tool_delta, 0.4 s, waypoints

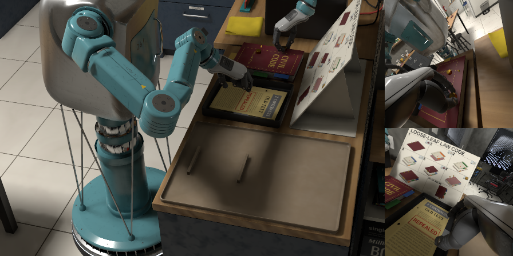R 76 1040 1470, 12 94 30, 93 0 -36, 37, tips 15 11 124, 15 82 126, 6 43 74. L 257 1096 1776, 0 100 -1, 93 0 36, 10, tips 17 -35 124, 24 -61 125, 6 -59 124. Base. Camera 1143, -3 63 78, 100 5 0

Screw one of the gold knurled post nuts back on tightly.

R500500500500500500499t500500500i500501500m500500500 L499498499500501596490t499492497i499505498m500502499 B500500500
